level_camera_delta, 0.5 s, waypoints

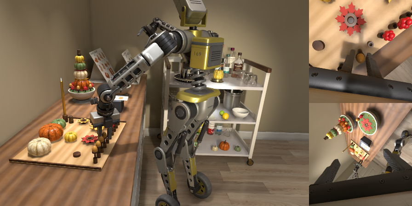R -76 125 1757, -45 65 -62, 65 71 28, 110. L -197 461 834, -11 98 16, 85 0 53, 29. Base. Camera 520, 1 34 94, 100 -4 0

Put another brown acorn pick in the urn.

L501488500499500500489 B500500500
